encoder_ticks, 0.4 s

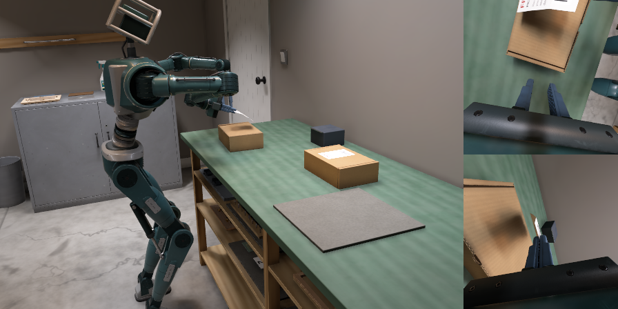R joints 89 18 -111 127 16 -107 26, 461 -51 168, 93 -9 -37, 37 -4 93, 0. L joints 97 36 -96 93 105 -77 -37, 488 109 159, -3 -24 -97, -100 3 2, 28. Torso joints 408. Base. Camera -187 -1846 560, 32 90 -30, 94 -35 -5
3063,2254,790,3488,2228,831,2345,0,3150,2461,952,3105,3238,1174,1632,28,408,0,0,2048

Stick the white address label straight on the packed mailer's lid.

3001,2229,765,3464,2209,820,2369,0,3121,2346,961,3039,3211,1197,1661,28,409,0,0,2048
